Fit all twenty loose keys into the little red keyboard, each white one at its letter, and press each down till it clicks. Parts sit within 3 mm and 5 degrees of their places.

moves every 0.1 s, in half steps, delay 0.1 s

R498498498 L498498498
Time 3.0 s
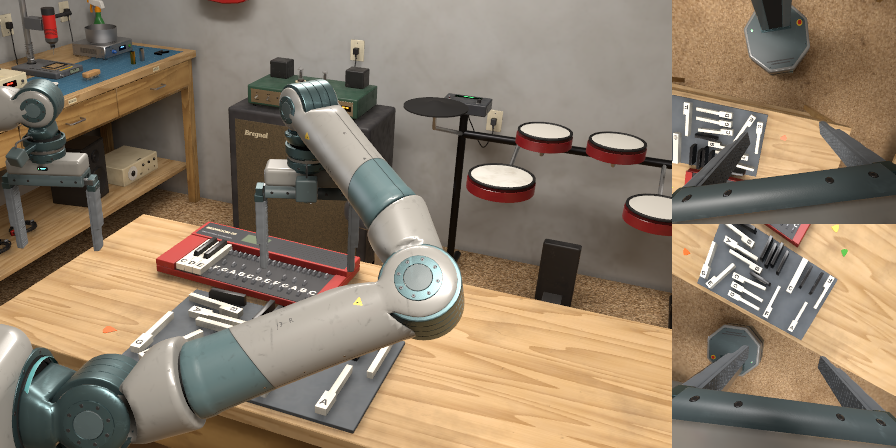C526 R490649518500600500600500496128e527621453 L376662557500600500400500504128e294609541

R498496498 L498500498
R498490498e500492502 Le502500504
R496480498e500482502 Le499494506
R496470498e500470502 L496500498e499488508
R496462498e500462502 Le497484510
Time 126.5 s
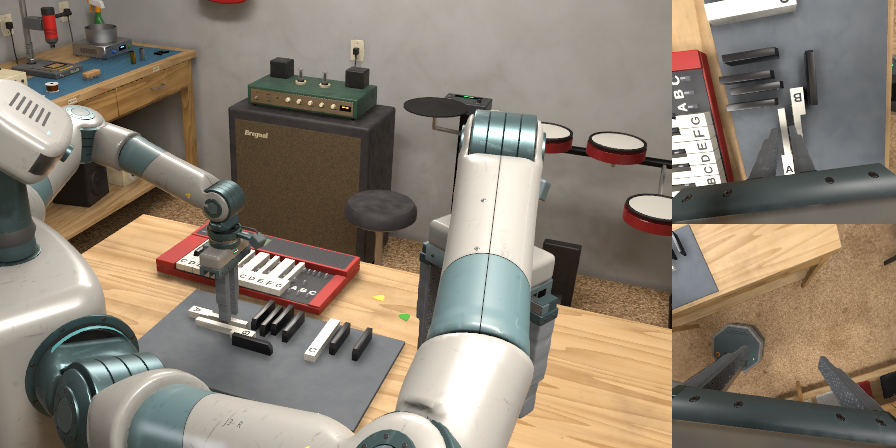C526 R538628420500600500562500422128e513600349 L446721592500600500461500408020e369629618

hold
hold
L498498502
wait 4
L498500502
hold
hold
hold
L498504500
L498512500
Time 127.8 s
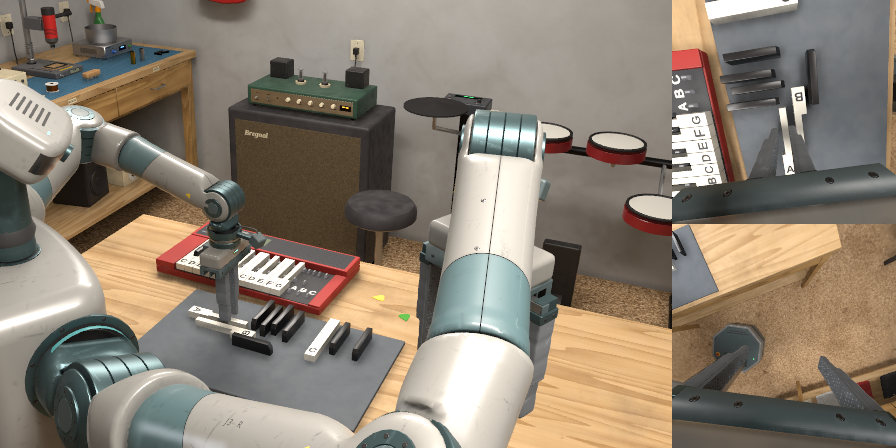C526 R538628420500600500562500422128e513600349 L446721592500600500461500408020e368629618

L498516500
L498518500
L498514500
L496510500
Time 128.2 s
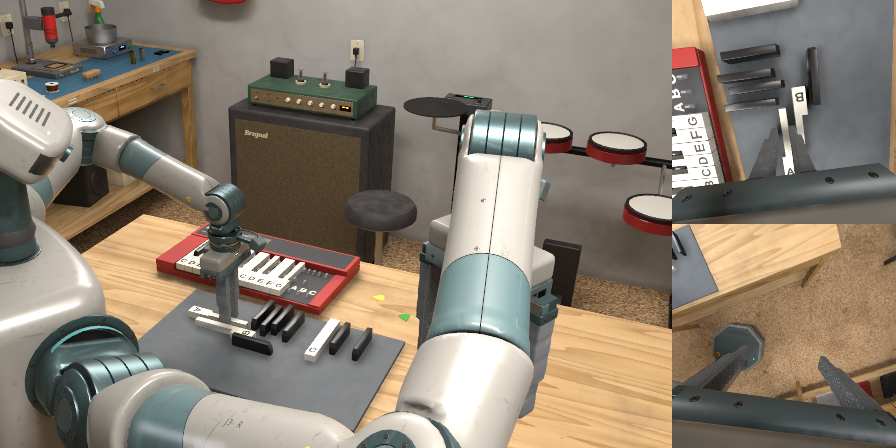C526 R538628420500600500562500422128e513600349 L446724593500600500461500408020e369630618

L496506498
hold
hold
hold
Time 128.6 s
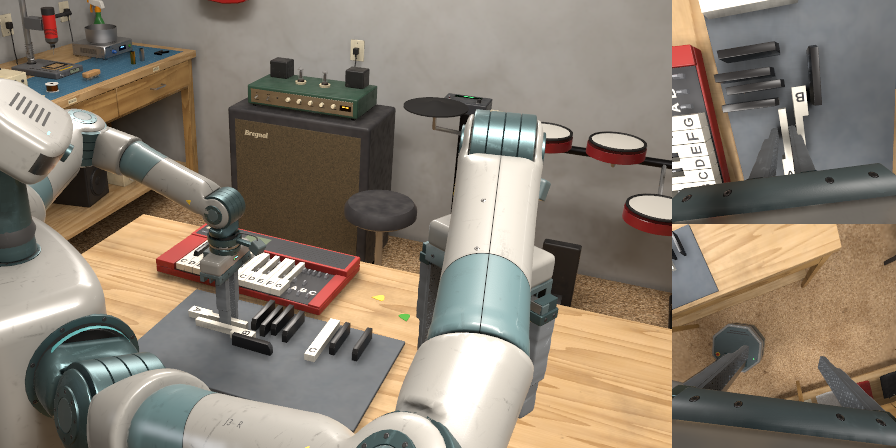C526 R538628420500600500562500422128e513600349 L446725592500600500461500408020e369631618

L498498500500500500480
hold
hold
hold
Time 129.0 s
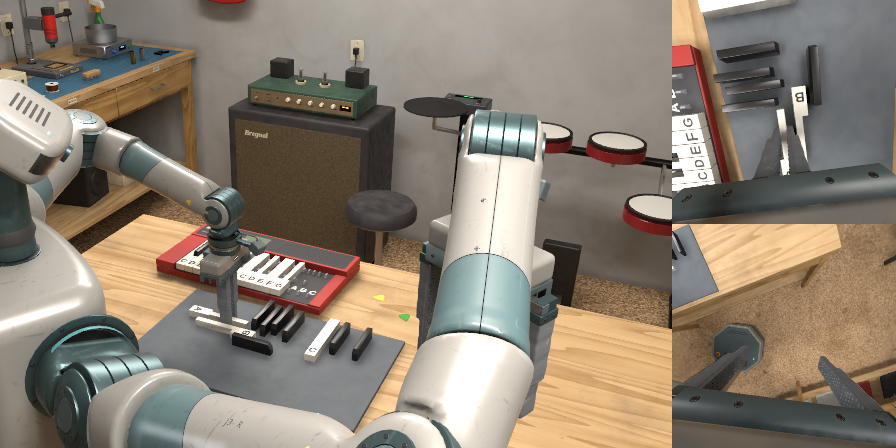C526 R538628420500600500562500422128e513600349 L446725592500600500461500408011e369631618

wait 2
L498466500
L500438502500498500500
L505420509500490500500
L514426517500480500500e509462495
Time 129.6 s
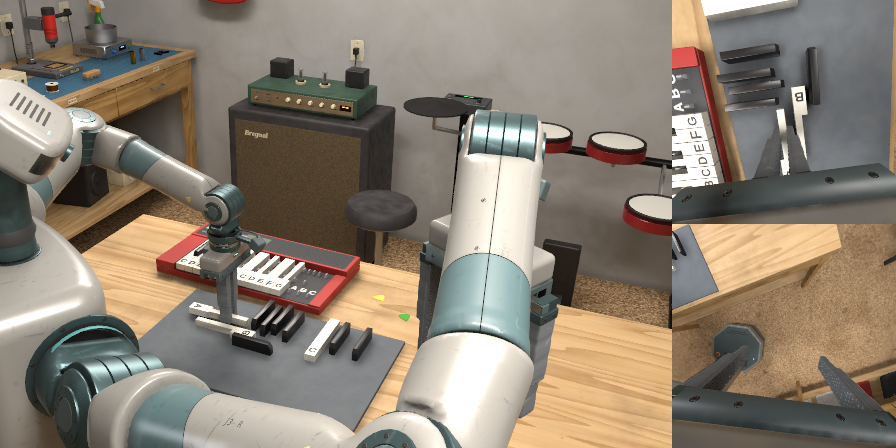C526 R538628420500600500562500422128e513600349 L446722592500600500461500408011e368630618

L533446535500460500500
L551462553500440500500
L566478571500422500500
L573488579502410500500
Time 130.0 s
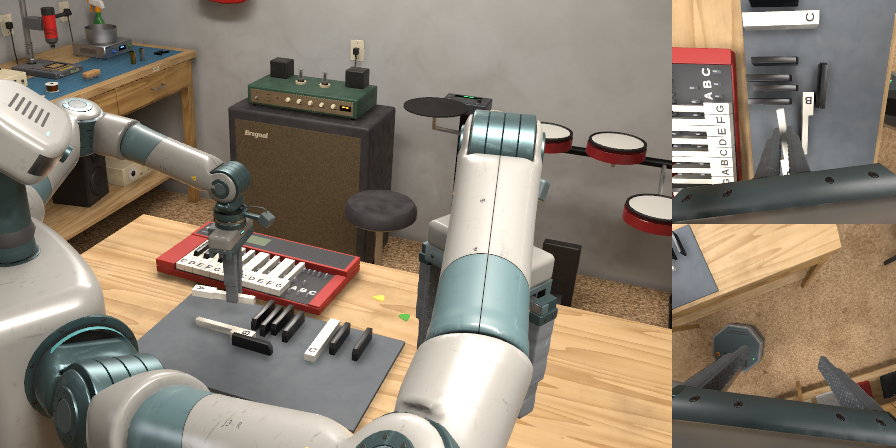C526 R538628419500600500562500422128e513600349 L450712597500600500478500402011e370625617

L576496584502404500500
L578498584502402500500e571500489
L580498584502402498500e580500485
L580498586502402498500
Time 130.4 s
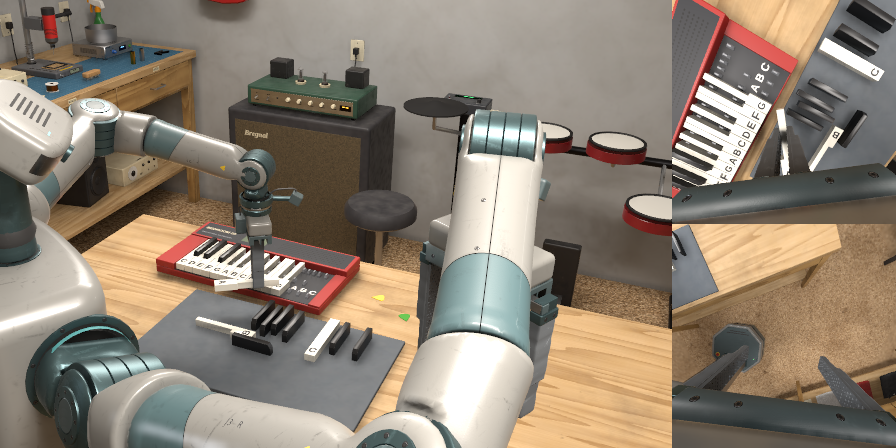C526 R538628420500600500562500422128e513600349 L462711610499600499528499404011e379625616

L580498586502402498500
L578498586502406498500
L573502579502420498500
L564506570502438498500
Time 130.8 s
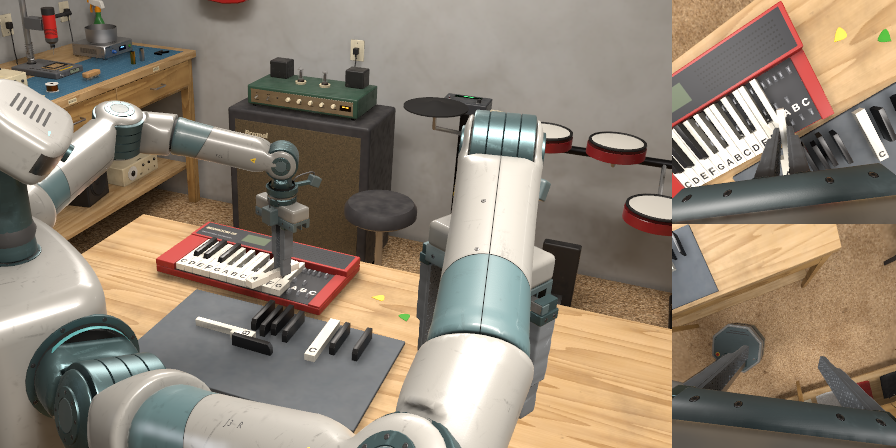C526 R538628420500600500562500422128e513600349 L475711624500600499573500432011e392625614

L549514555502458500500
L534518539502474500500
L518520522
L507518511
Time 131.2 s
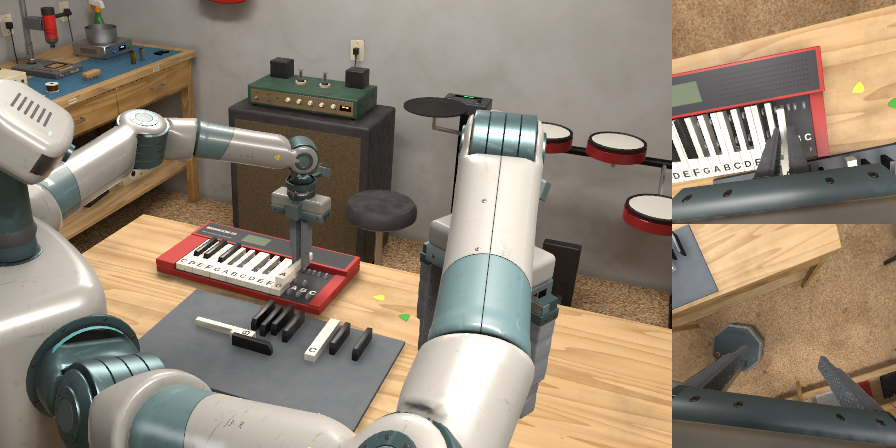C526 R538628420500600500562500422128e513600349 L484712634500600499590500456011e404629610

hold
hold
hold
hold
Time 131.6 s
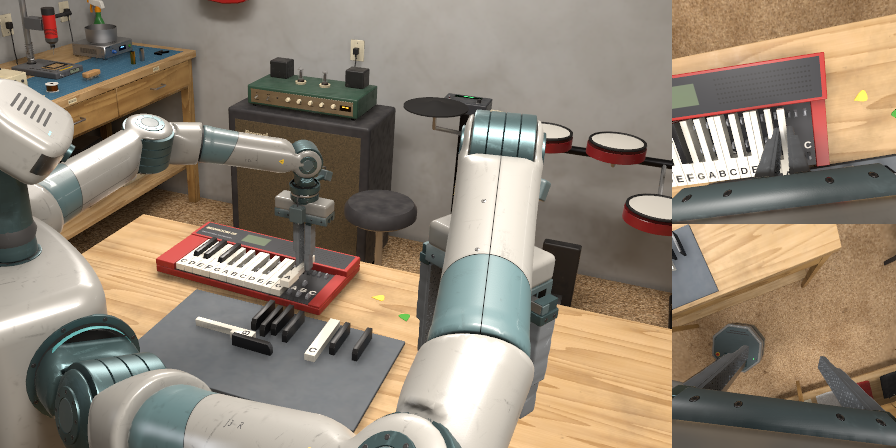C526 R538628420500600500562500422128e513600349 L485715635500600500591500458011e405630609

L498506498
L498514498
L498520498
L498522500
L498524500
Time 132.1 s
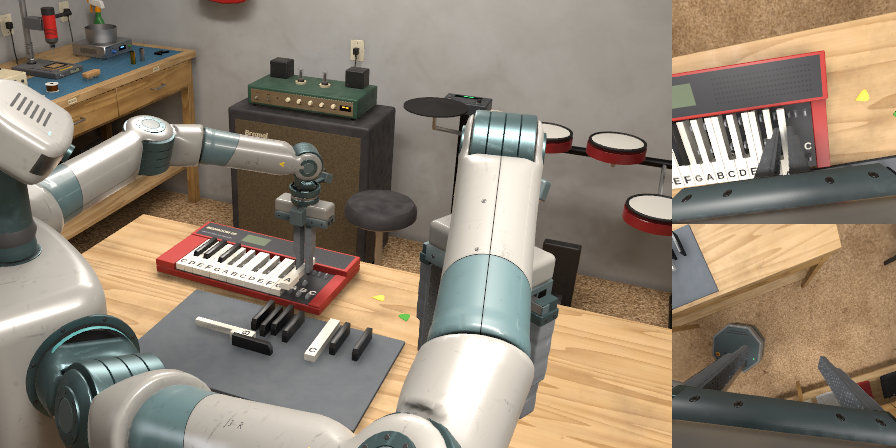C526 R538628419500600500562500422128e513600349 L485717635500600500591500458011e406631609

L498524500
L498528500
L498530500
L498526500500500498500
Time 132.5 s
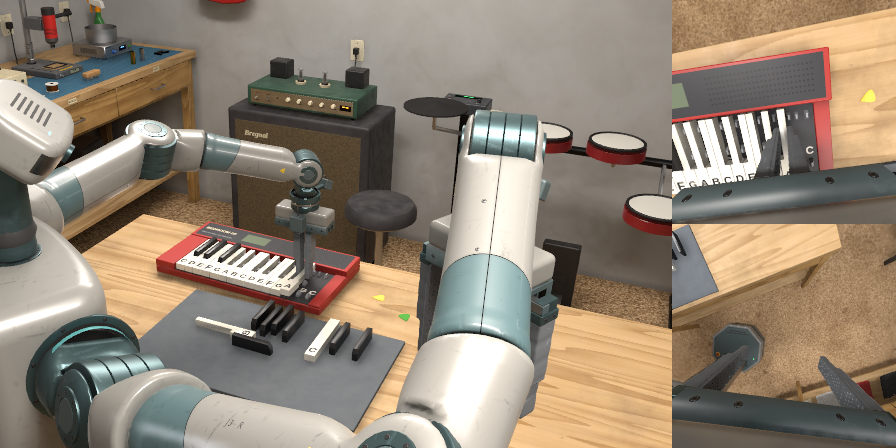C526 R538628420500600500562500422128e513600349 L485721635500600500591500458011e406634609

L498526500
hold
L498524500
L498508500
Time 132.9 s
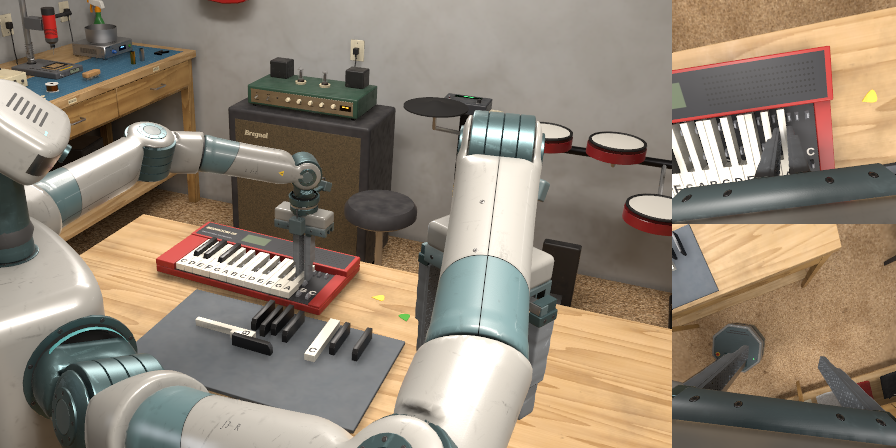C526 R538628419500600500563500422128e513600349 L485722635500600501591500458011e406635609

L498496500
L498492500
hold
hold
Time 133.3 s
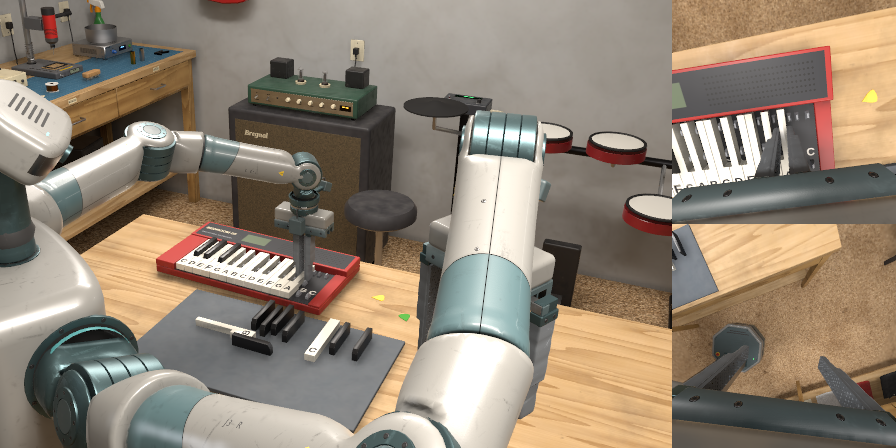C526 R538628420500600500562500422128e513600349 L485722635500600500591500458011e406634609

hold
hold
hold
L500492500498500500510
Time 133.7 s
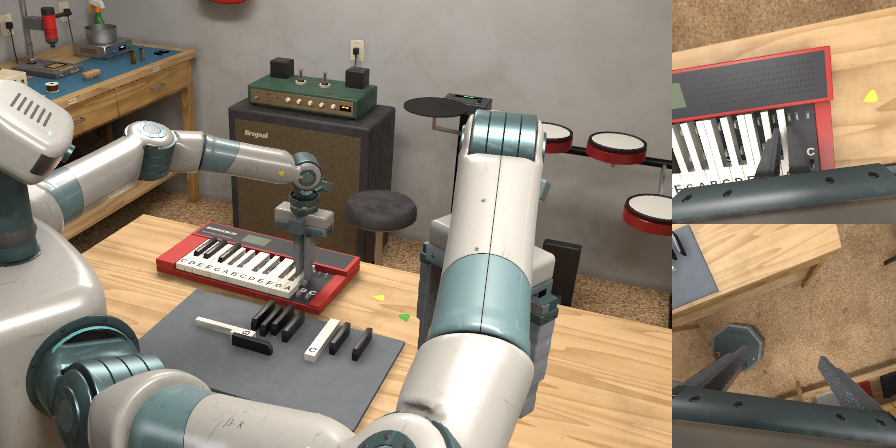C526 R538628420500600500562500422128e513600349 L485722635500600500591500457011e406634610

L500492500498500500505
hold
L496496500
L496484500
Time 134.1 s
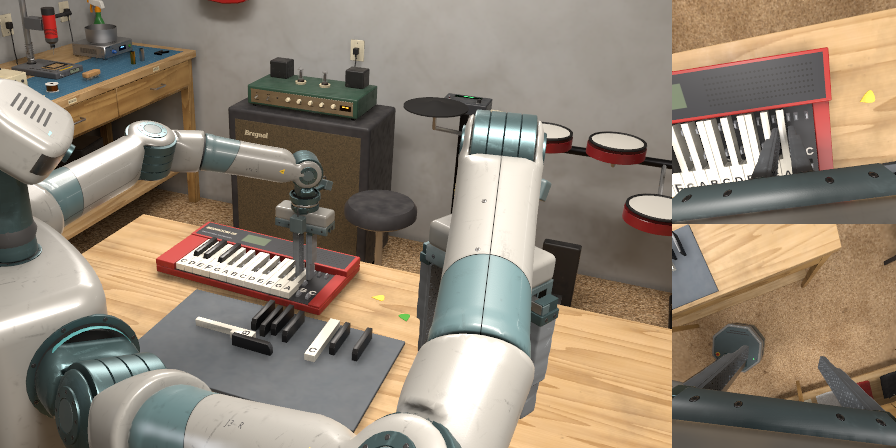C526 R538628419500600500562500422128e513600349 L486721635500600500591500457016e406634609

L496460500
L492444495500504500507
L483444484500514500500e484464504
L467458469500530500500
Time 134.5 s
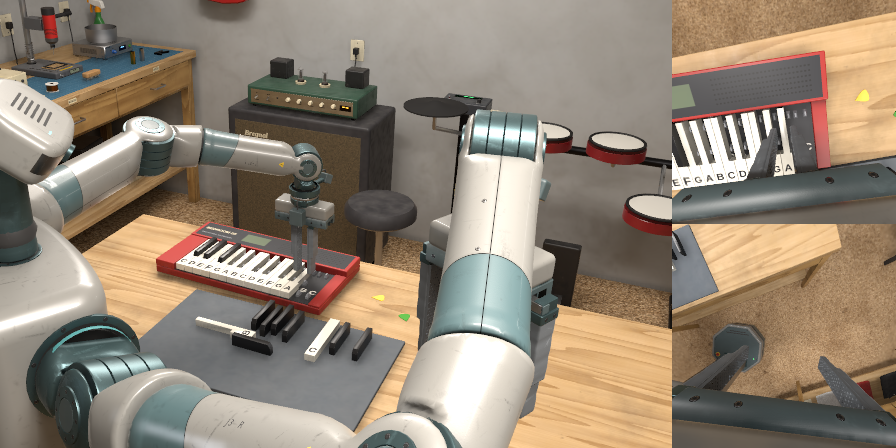C526 R538628420500600500562500422128e513600349 L485715635500600500590500457023e405632610

L445472449500552500500
L426482431500570500500
L411490417500586500500
L406494409500594500500
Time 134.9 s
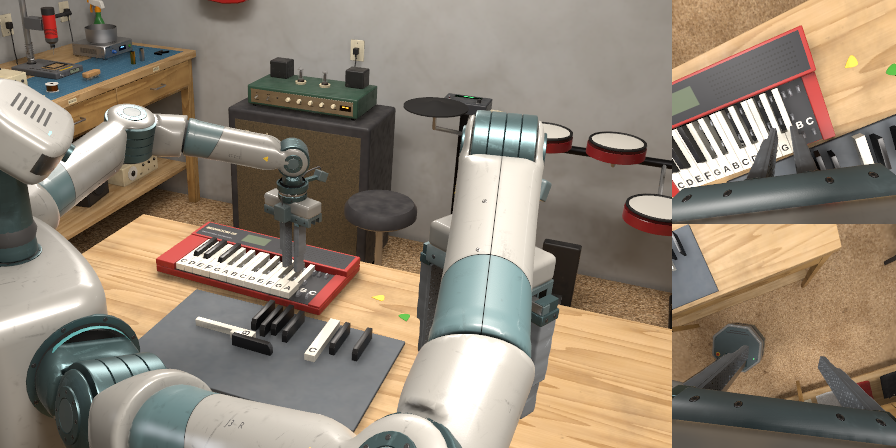C526 R538628420500600500562500422128e513600349 L478711627500600501575500434023e396626612

L403498404498598500500
L403498402498598500500e416492516
L401498402498598502500
L401498402498598502500
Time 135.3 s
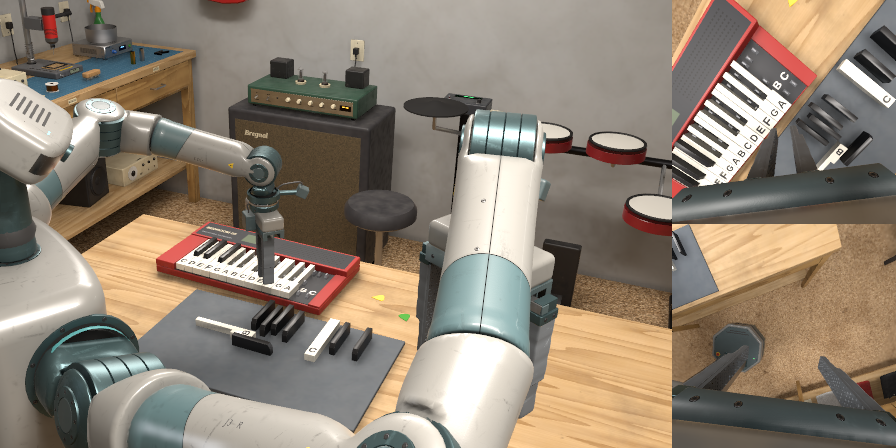C526 R538628420500600500562500422128e513600349 L463710612501600501531501405023e381625616

L401498402498600502500
L404502407498590502500
L412508415498574502500e443504505
L426518431498552502500e462506502
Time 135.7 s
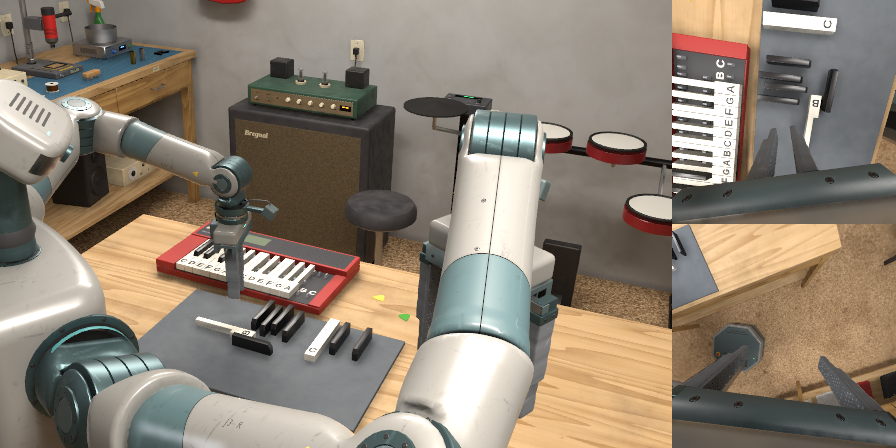C526 R538628420500600500562500422128e513600349 L448711596501600501480501402023e369624617

L445528447498534502500
L465534465
L480536480
L491528491
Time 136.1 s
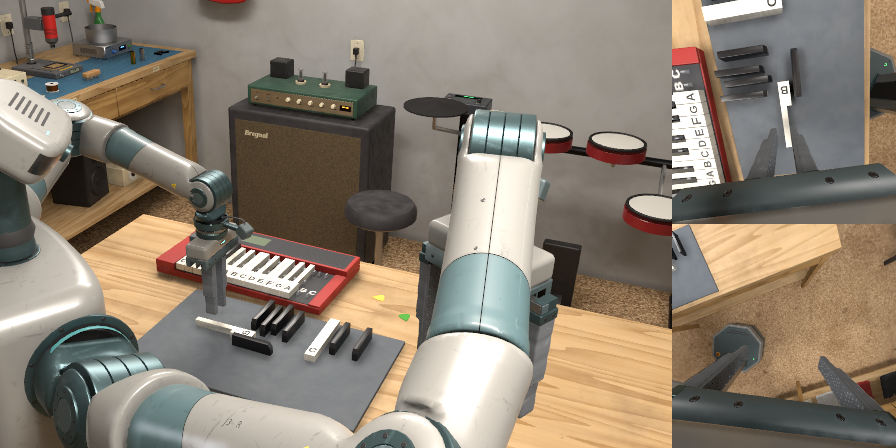C526 R538628420500600500562500422128e513600349 L440715588500600500461500408023e363626617

L494516497500502500500
hold
hold
hold
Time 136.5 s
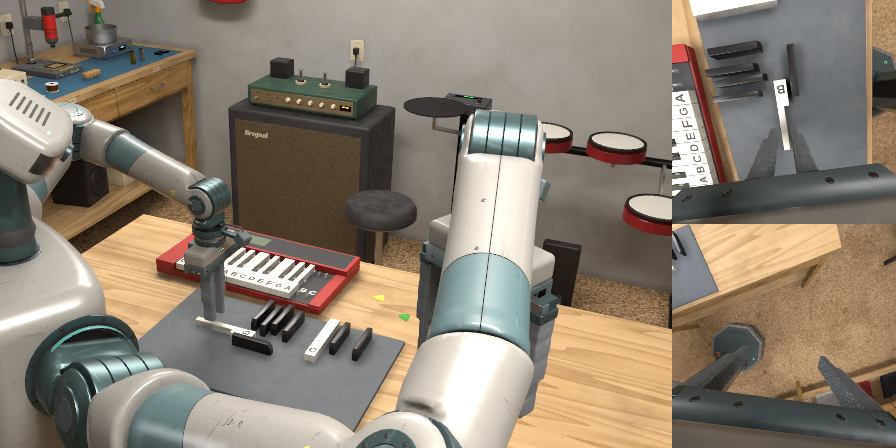C526 R538628420500600500562500422128e513600349 L440718587500600500460500408023e363627618

hold
L498512500
L498524498
L496534498
L496534498
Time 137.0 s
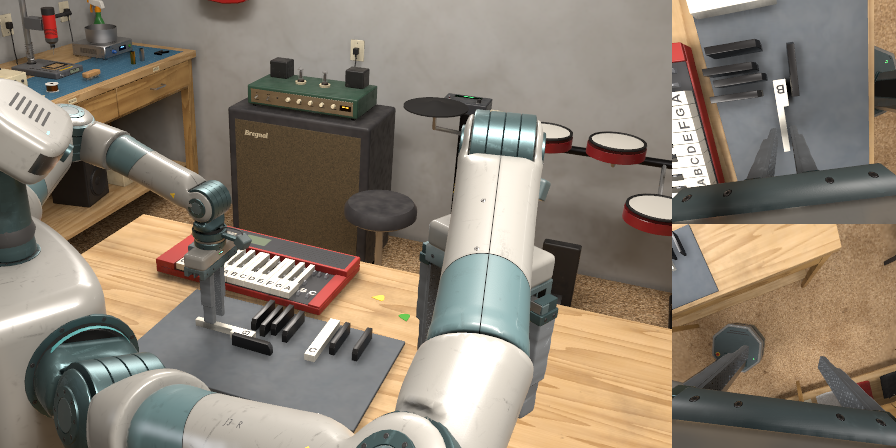C526 R538628420500600500562500422128e513600349 L440720587500600500460500408023e364628618

L496528500
L498520500
L500512500
hold
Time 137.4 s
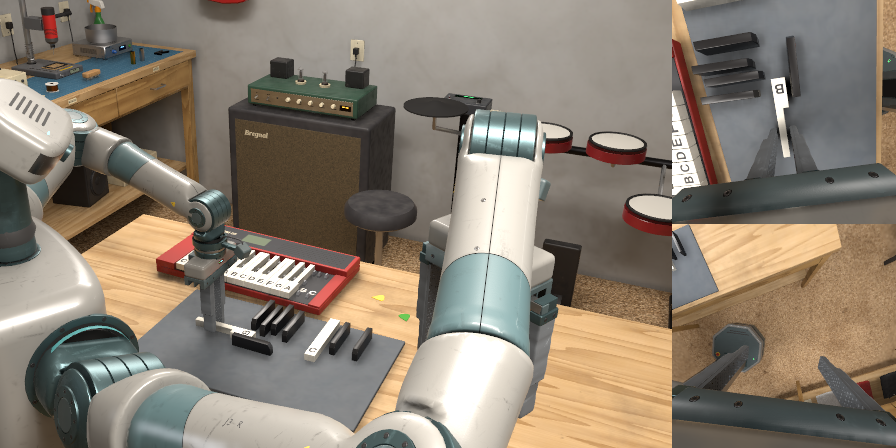C526 R538628420500600500562500422128e513600349 L439725587500600500460500408023e364631618

L498502500
hold
L498500500500500500477
hold
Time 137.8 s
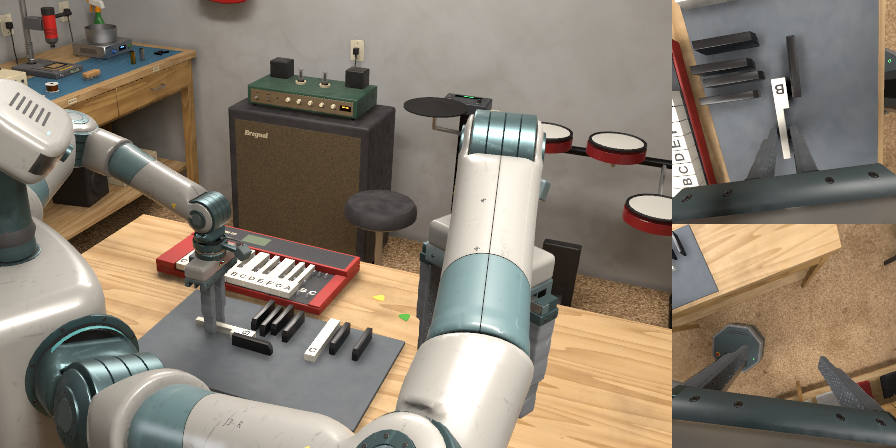C526 R538628420500600500562500422128e513600349 L439725587500600500460500408023e365631618

hold
hold
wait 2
L496468500
L498438502e488466499
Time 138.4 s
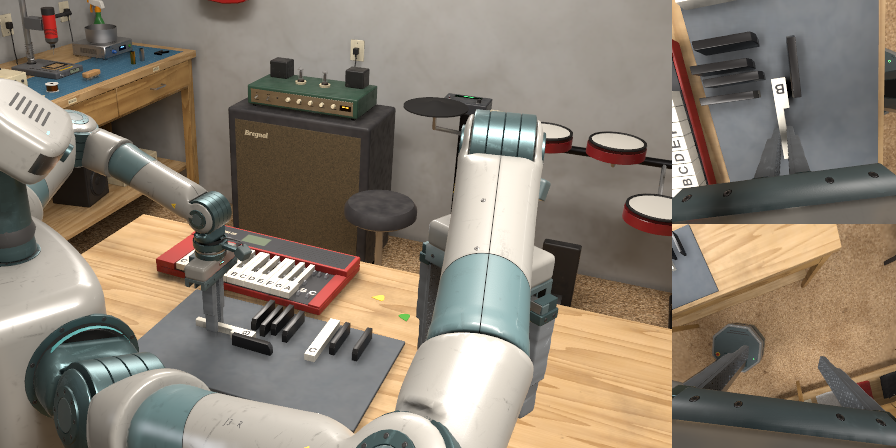C526 R538628420500600500562500422128e513600349 L440725587500600500460500408011e365631618

L507420507500508498500
L517426516500518500500
L537444532500536500500
L558462548500554500500
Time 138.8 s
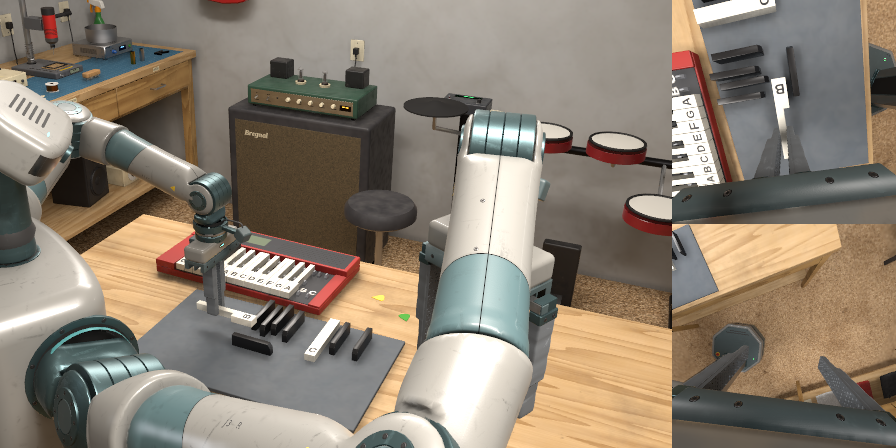C526 R538628419500600500562500422128e513600349 L441714589500600500456500410011e363626617

L574478563500570500500
L586490570500580500500e569494494
L589496575500584500500
L591496577502586498500
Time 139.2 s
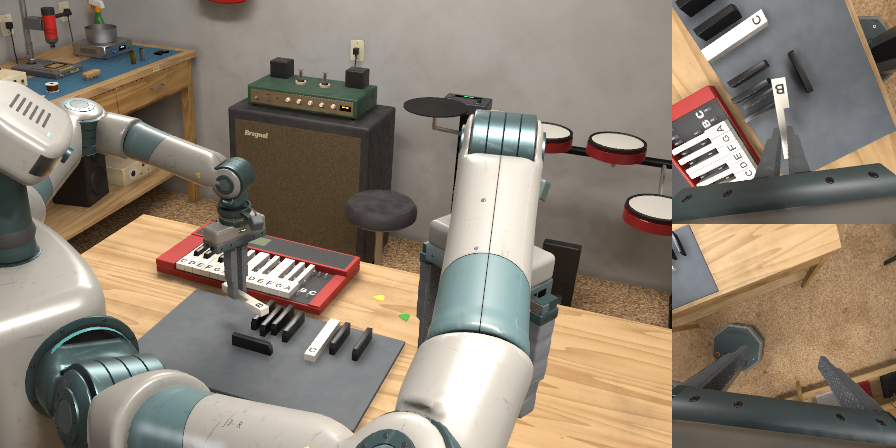C526 R538628420500600500562500422128e513600349 L453711599499600499426499433011e370625617

L591496577502588498500
L591498577502588496500
L591500577502588498500
L591498579502588498500
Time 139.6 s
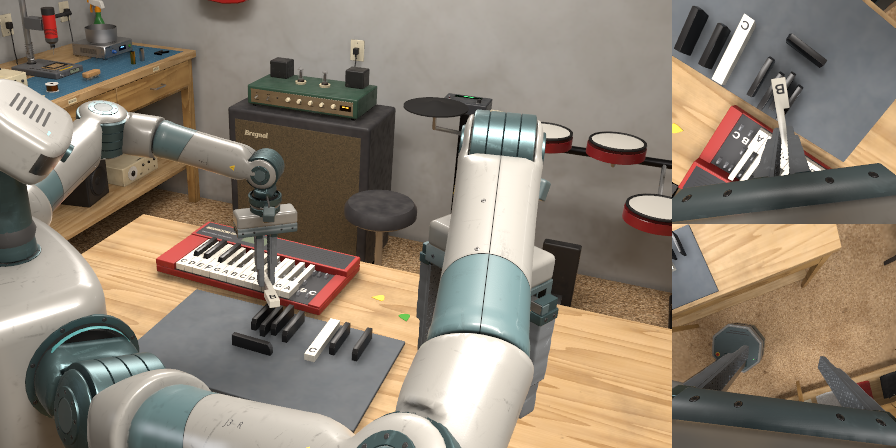C526 R538628420500600500562500422128e513600349 L467711611499600499403499474011e382626616

L591498579502588498500
L589498577502586498500e601516469
L584502570502572498500
L574506563502556498500
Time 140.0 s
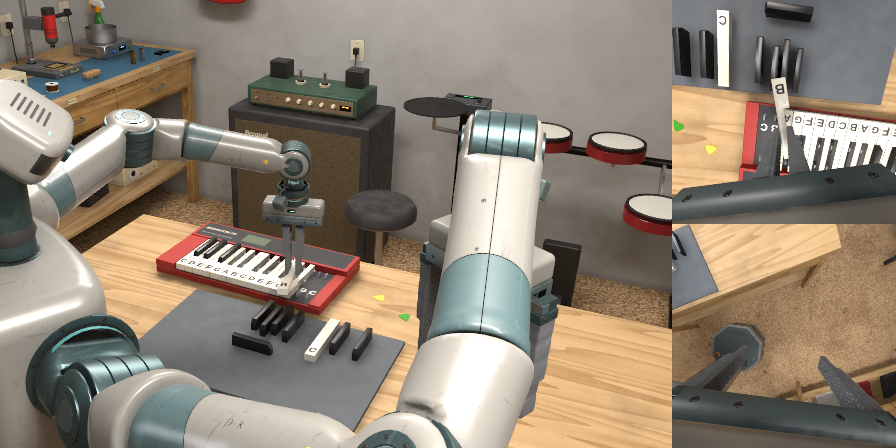C526 R538628420500600500562500422128e513600349 L481711624499600499402500521011e396629613

L558512550502538498500
L539518536502524498500
L520520520
L509518511
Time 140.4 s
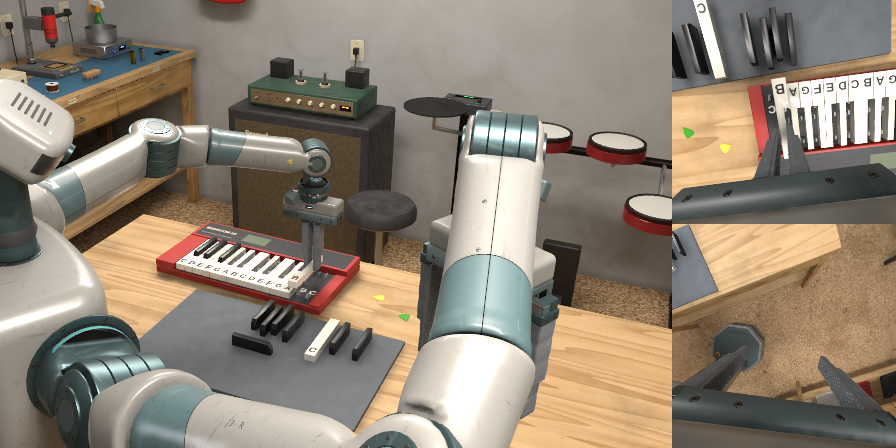C526 R538628419500600500562500422128e513600349 L491713631500600499409500542011e409632608

hold
hold
hold
hold
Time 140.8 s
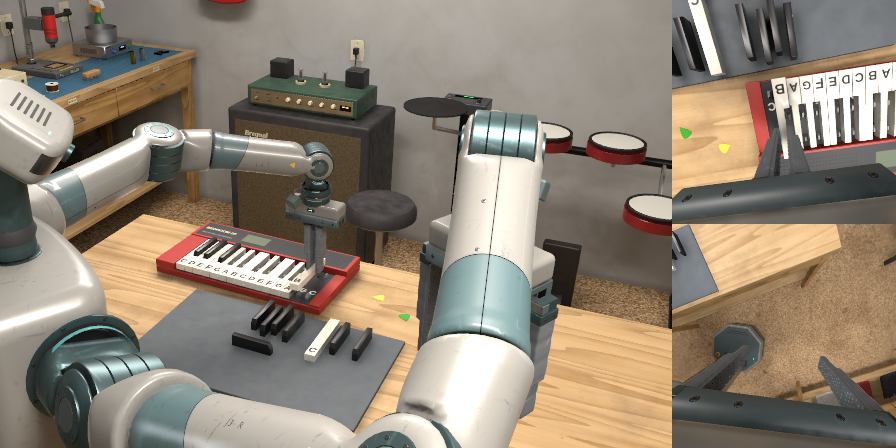C526 R538628419500600500562500422128e513600349 L492715632500600500410500543011e411634607

L496506500
L496512500
L496520500
L498522500
L498524500
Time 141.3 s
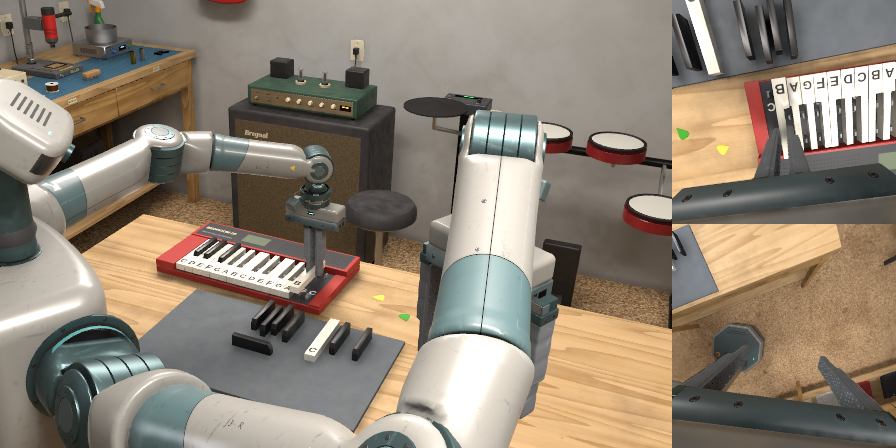C526 R538628419500600500562500422128e513600349 L492717632500600500410500543011e411635607

L498526500
L496528500
L496528500
L498524500
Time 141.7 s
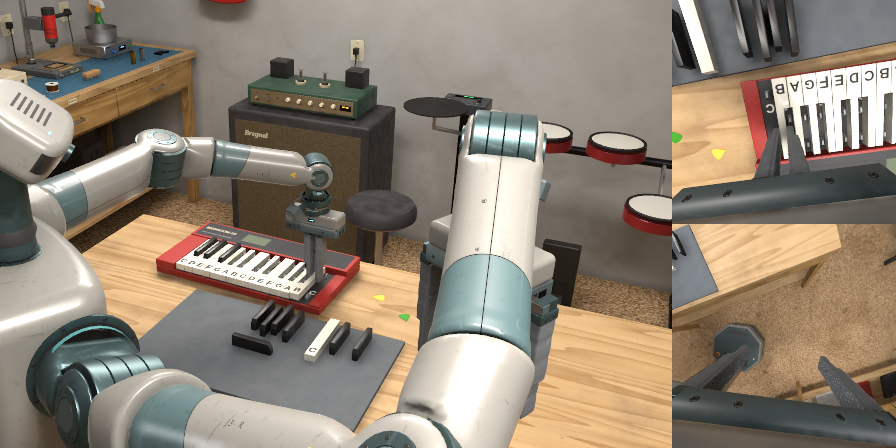C526 R538628419500600500562500422128e513600349 L492721632500600500410500543011e412637607

L498526500
hold
L498524500
L498508500
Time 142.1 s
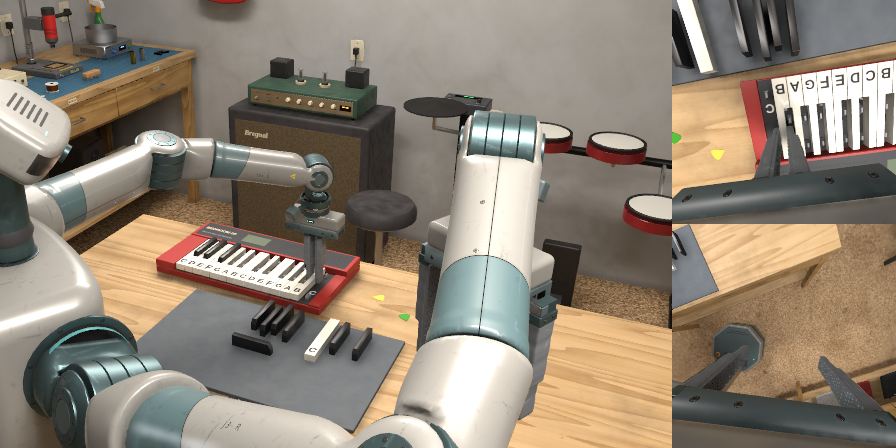C526 R538628419500600500563500422128e513600349 L492722632500600500409500542011e412638607

L498494500
L498492500
hold
hold
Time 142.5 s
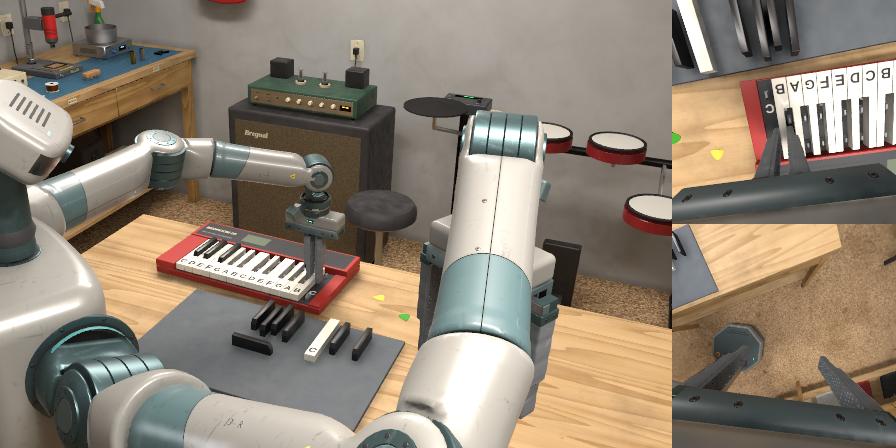C526 R538628420500600500562500422128e513600349 L492722632500600500409500543011e411638607

hold
hold
hold
L498492498500500500510
L498492498500500500505
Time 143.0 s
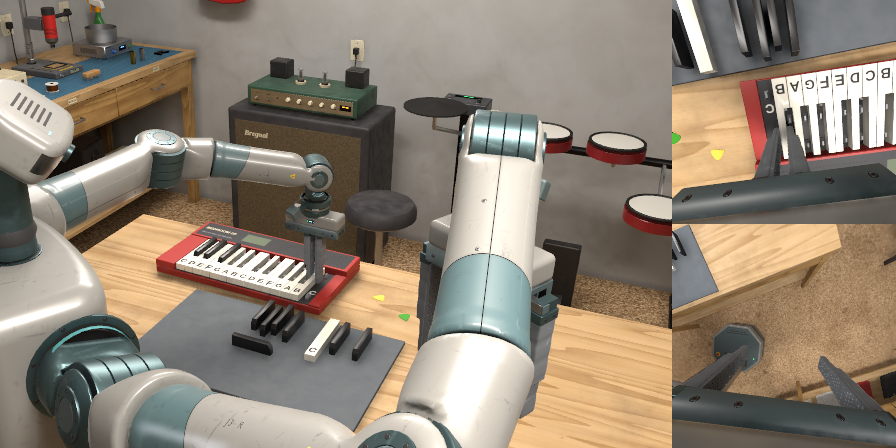C526 R538628420500600500562500422128e513600349 L492722632500600500410500543011e411637607

hold
L496496500
L496484500
L498460502
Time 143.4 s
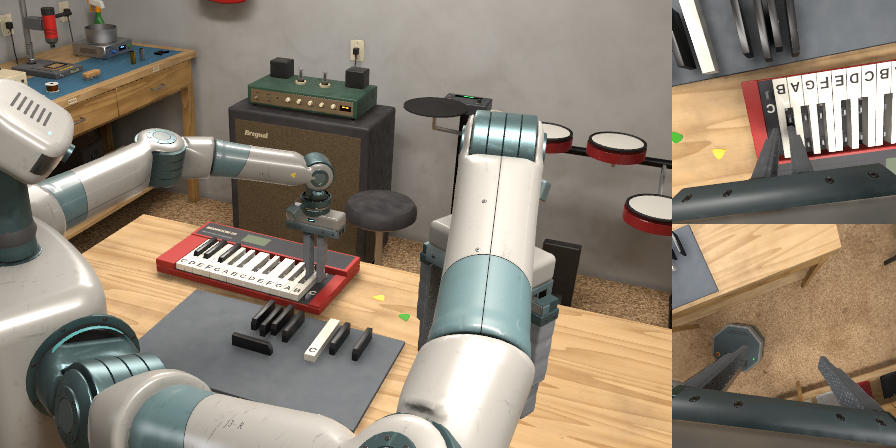C526 R538628419500600500562500422128e513600349 L492721632500600500410500543016e411637607

L498446498498494500507
L499446492498486500500
L500458480500470500500
L503470468500450500500
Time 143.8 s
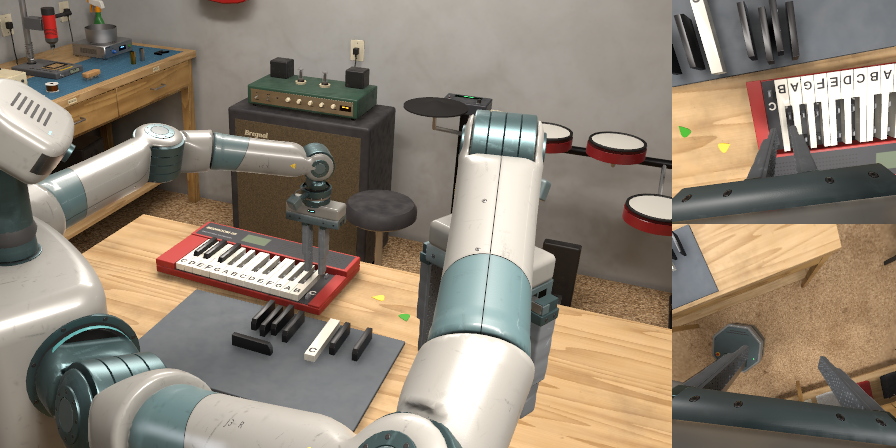C526 R538628419500600500562500422128e513600349 L492714632500600500408500540023e411634607

L506482456500430500500
L509490449500414500500
L509494443500406500500e511484493
L510496441500402500500e515482491
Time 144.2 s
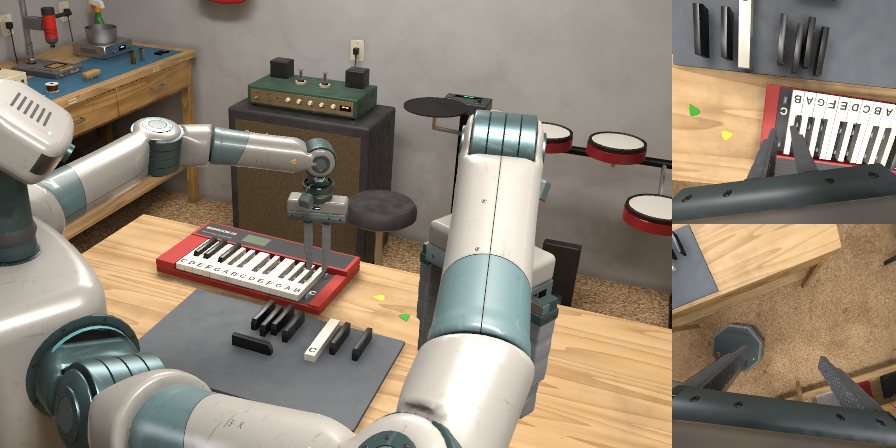C526 R538628419500600500562500422128e513600349 L493711626500600500400500509023e411631607

L510498441498400500500
L512500441498400498500
L512498441498400498500
L510498441500402500500
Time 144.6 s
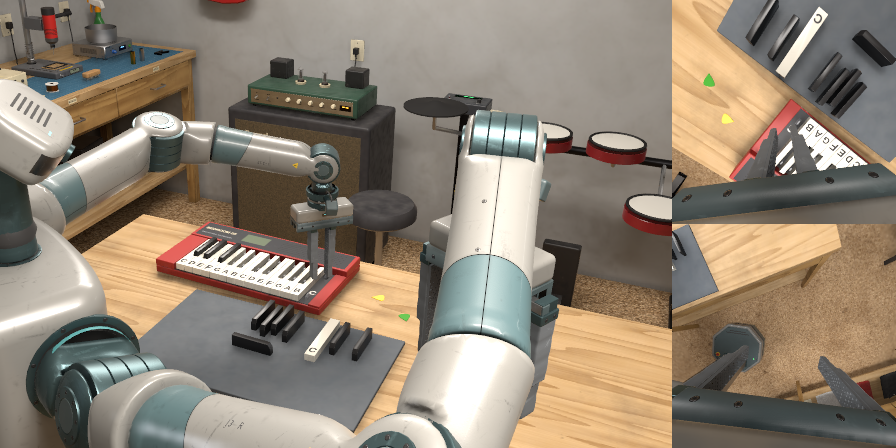C526 R538628419500600500562500422128e513600349 L496710617500600500410500456023e412628606

L510498441500402500500
L510498441500400500500
L512498441500400500500
L510498441498400500500e524482484
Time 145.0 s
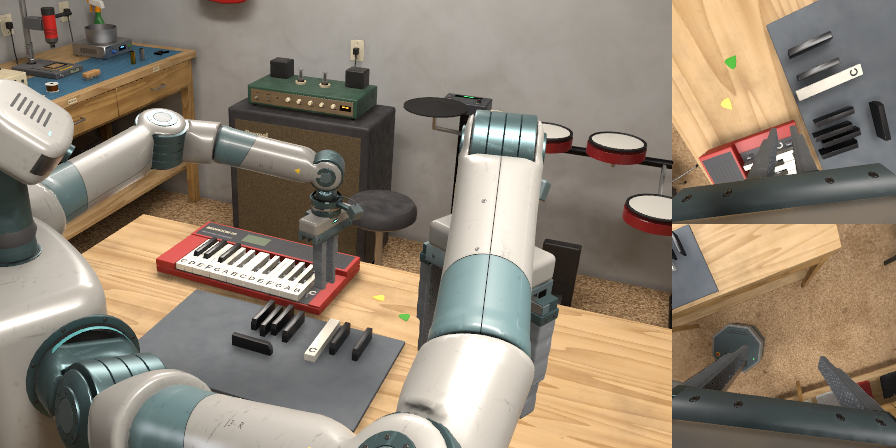C526 R538628419500600500562500422128e513600349 L498710608500600500445500416023e414626605

L510498441498400500500e522482484
L510498441500400500500
L510498441500400500500
L512498441500402500500
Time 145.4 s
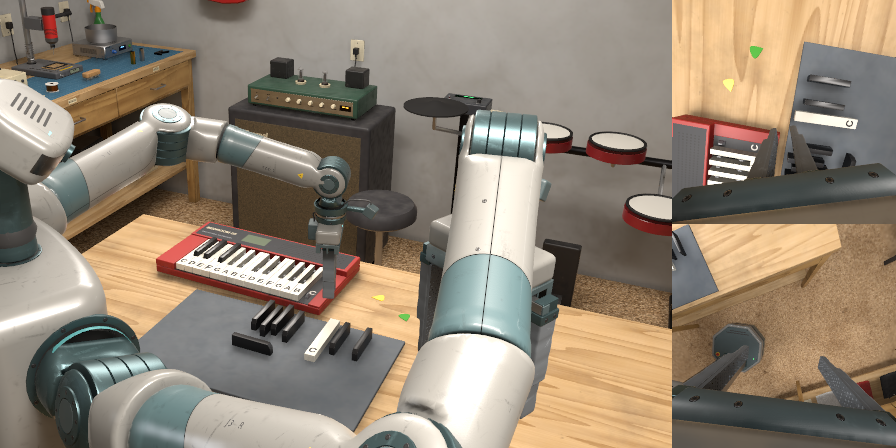C526 R538628419500600500562500422128e513600349 L500710598500600500497500400023e417623603

L512498441500402498500
L512498441500402498500
L510498441500400500500
L510498441498400500500e531480475
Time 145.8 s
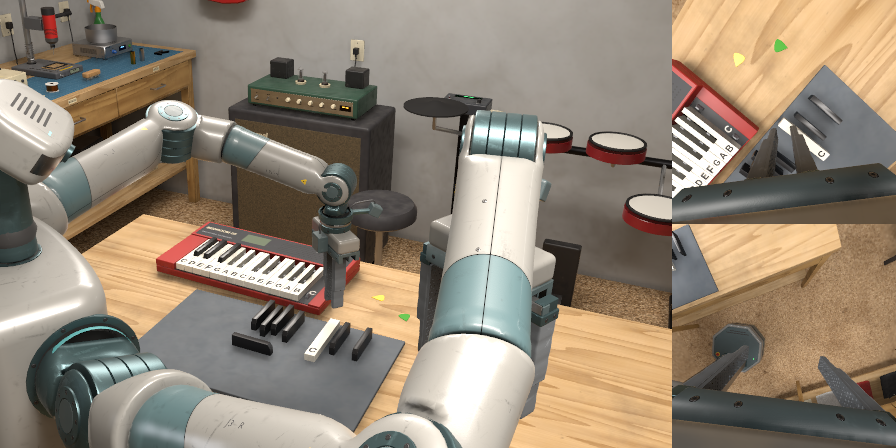C526 R538628419500600500562500422128e513600349 L503710589500600500549500413023e421620600

L509500443498410500500
L509504447500426500500
L506510458500448500500
L503518468500466500500
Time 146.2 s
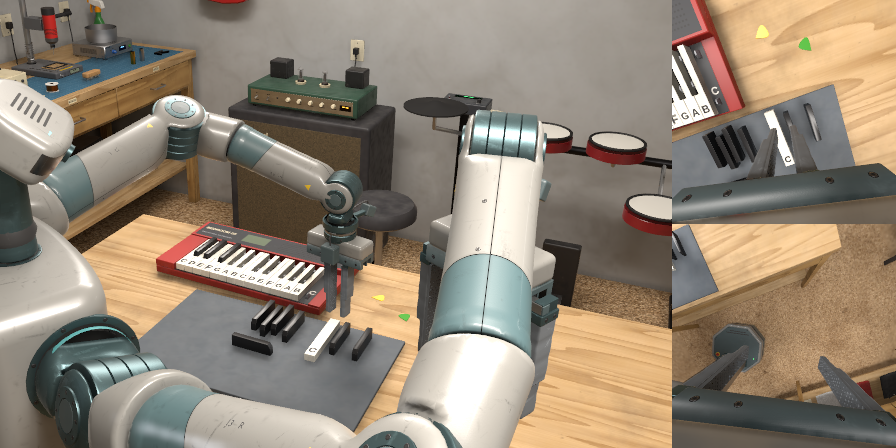C526 R538628419500600500562500422128e513600349 L505711580500600500585500447023e425617597

L502520480
L499522490
L498516496
hold
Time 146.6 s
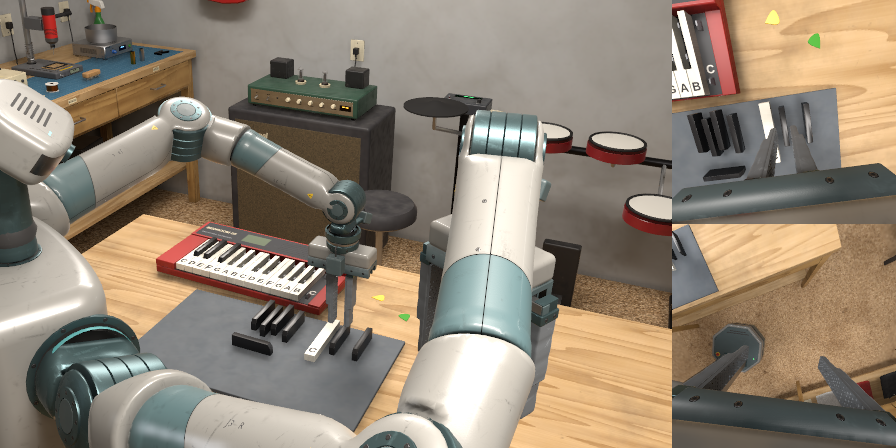C526 R538628419500600500562500422128e513600349 L506714576500600500592500461023e427618595

hold
L498500500
hold
hold
L498508500500498500500
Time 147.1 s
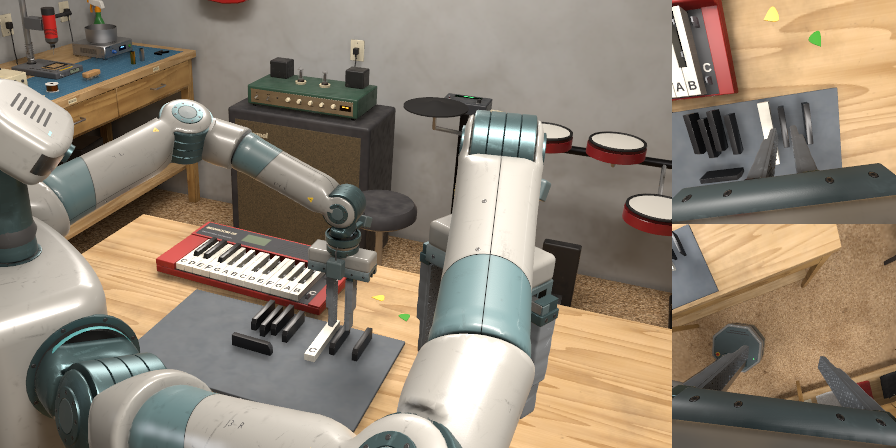C526 R538628419500600500562500422128e513600349 L506715576500600500592500461023e428619595

L496518500
L496528500
L498530500
L498526500
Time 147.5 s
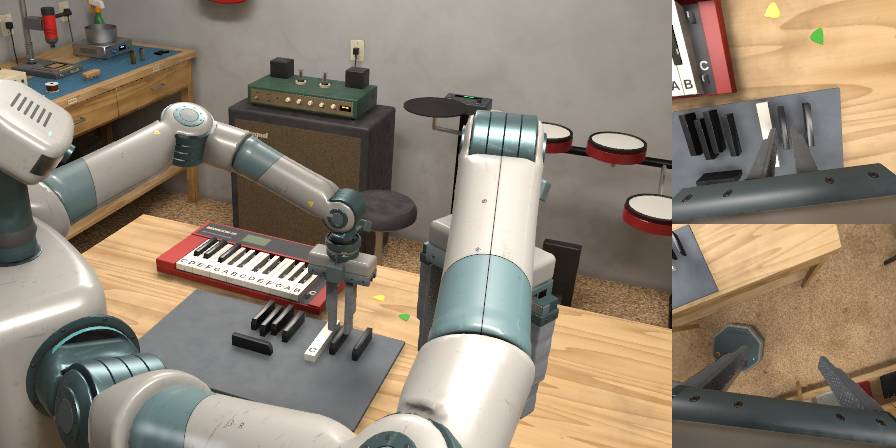C526 R538628419500600500562500422128e513600349 L506718576500600500592500461023e428620595

L498520500
hold
L496504500
hold
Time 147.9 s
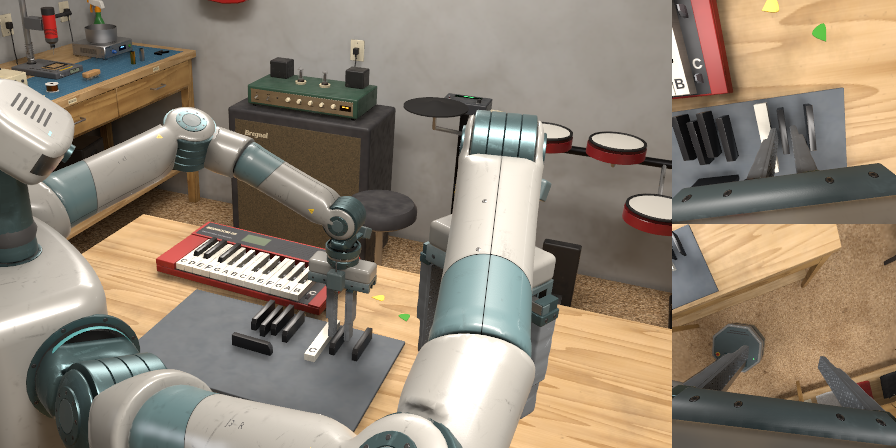C526 R538628419500600500562500422128e513600349 L506722576500600500592500461023e429622595

L496500500500500498477
hold
hold
L498498500500500500500
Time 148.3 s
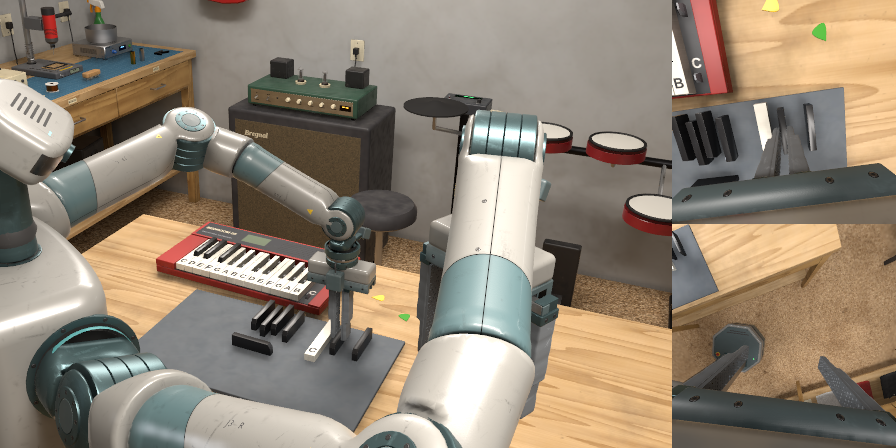C526 R538628419500600500562500422128e513600349 L506722575500600500592500461011e428622595

hold
hold
hold
hold
L498466502
